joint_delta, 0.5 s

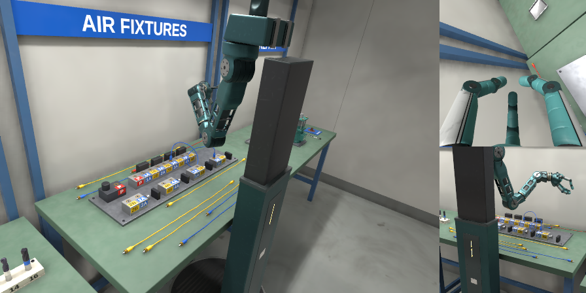R joints 25 13 117 -56 -55 -137, 477 -347 317, 34 -71 -62, -19 59 -78, 27, tips 0 -21 152, 19 11 153, -19 11 153. Torso joints 772. Base. Camera -463 875 730, 50 -76 -41, -80 -59 12

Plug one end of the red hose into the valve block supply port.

R499504503503496494499t500499500i500500500m500500500 T449 B500500500
